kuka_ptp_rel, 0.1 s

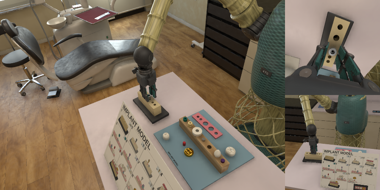R joints 140 19 22 104 -39 -49 114, 740 -189 104, -1 -1 -100, -99 -17 1, 32. Torso joints 585. Base. Camera 982 544 794, -20 -72 -66, -92 37 -12

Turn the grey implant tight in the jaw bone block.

PTP_REL {A1 -1.00, A2 2.33, A3 2.43, A4 0.18, A5 -3.15, A6 -1.44, A7 -9.49}
